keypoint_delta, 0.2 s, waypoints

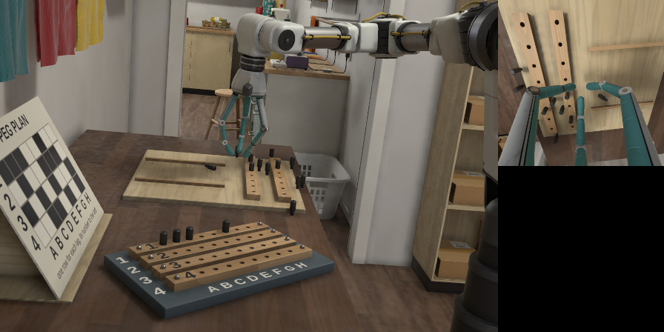R 9 371 1443, -6 100 5, -84 -8 54, 25, tips 0 -19 200, 17 9 199, -17 9 199. Base. Camera 453, 2 27 96, 100 -9 0

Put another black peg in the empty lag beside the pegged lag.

R500495500495501529474494500t500500500i500500500m500500500 B500499500
